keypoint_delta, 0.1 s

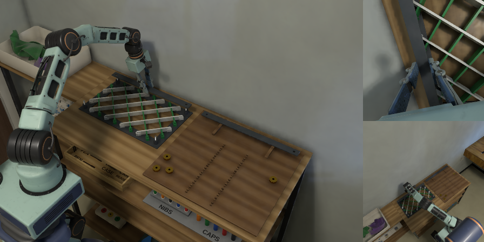R -159 1074 1416, 19 98 8, -55 17 -82, 29. Base. Camera 1147, 0 67 74, 100 0 0

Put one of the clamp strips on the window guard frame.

R500499500484505476516495524 B500500500
